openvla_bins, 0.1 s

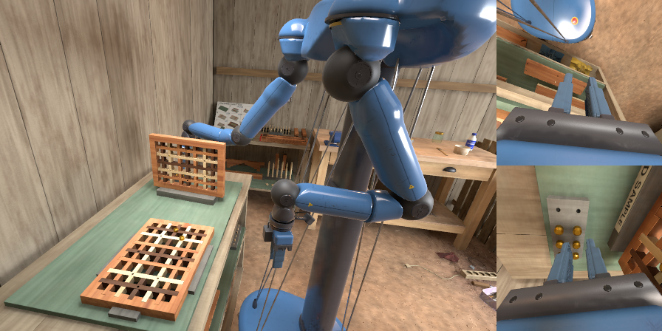R -361 0 1347, -26 91 33, 11 37 -92, 25. L 83 279 724, -6 92 39, 11 39 -91, 24. Base. Camera 1472, 6 -92 -38

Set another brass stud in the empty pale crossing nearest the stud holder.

127 132 130 129 129 126 67 128 128 128 128 128 128 65 128 128 128
